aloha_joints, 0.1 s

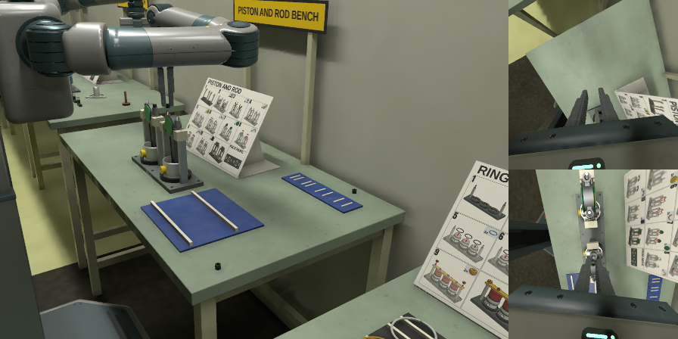R joints 90 25 -80 131 96 -98 -151, 415 -63 263, 0 0 -100, 97 -23 0, 12. L joints 115 66 -102 117 104 -95 123, 499 384 327, 0 -1 -100, 96 -29 0, 26. Torso joints 802. Base. Camera -129 -1360 604, 52 77 -38, 83 -56 1
[2.011, 1.159, -1.780, 2.036, 1.815, -1.661, 2.150, 0.20, 1.571, 0.442, -1.388, 2.287, 1.683, -1.708, -2.628, 0.10, 0.802, 0.000, 0.000, 0.000]

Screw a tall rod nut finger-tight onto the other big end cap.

[2.011, 1.159, -1.780, 2.036, 1.815, -1.661, 2.150, 0.20, 1.562, 0.431, -1.397, 2.281, 1.667, -1.704, -2.626, 0.00, 0.802, 0.000, 0.000, 0.000]
